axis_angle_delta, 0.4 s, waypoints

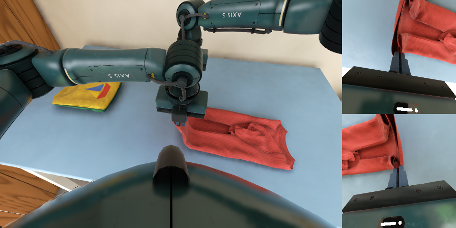R 516 -49 916, -13 1 -99, 20 98 -1, 4. L 369 -27 917, 15 -3 -99, -20 -98 0, 4. Base. Head 0 52. Camera 104 0 1286, 62 0 -79, 0 -100 0

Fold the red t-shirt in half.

right position: -0.2 -0.7 0.6; rotation: 0.67 0.65 -0.36 0.8; gripper: 0.1
left position: -0.2 -0.6 0.6; rotation: 0.27 -0.94 -0.21 0.8; gripper: 0.1
base: 0.0 0.0 0.0
head: 0.1 0.0
